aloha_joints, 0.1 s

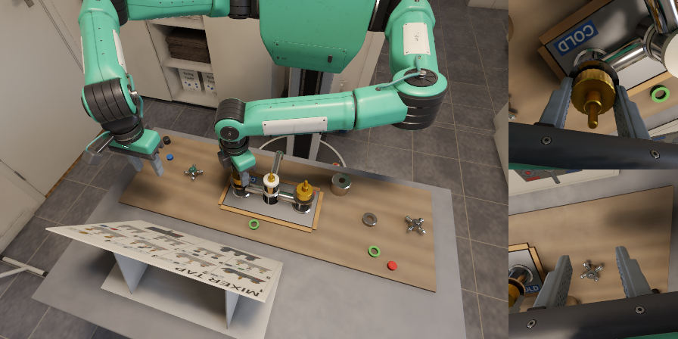R joints 107 40 -108 81 -76 86 38, 683 -284 190, 0 0 -100, 0 -100 0, 48. L joints 92 5 -97 81 -87 83 -145, 582 -92 95, 0 0 -100, 66 75 0, 43. Torso joints 657. Base. Camera 993 107 730, -56 -21 -80, -30 95 -4
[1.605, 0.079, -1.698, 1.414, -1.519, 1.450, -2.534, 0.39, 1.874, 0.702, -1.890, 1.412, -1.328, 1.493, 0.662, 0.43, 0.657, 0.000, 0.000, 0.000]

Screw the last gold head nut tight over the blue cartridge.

[1.604, 0.081, -1.696, 1.413, -1.520, 1.453, -2.623, 0.30, 1.874, 0.701, -1.890, 1.412, -1.328, 1.493, 0.662, 0.43, 0.657, 0.000, 0.000, 0.000]
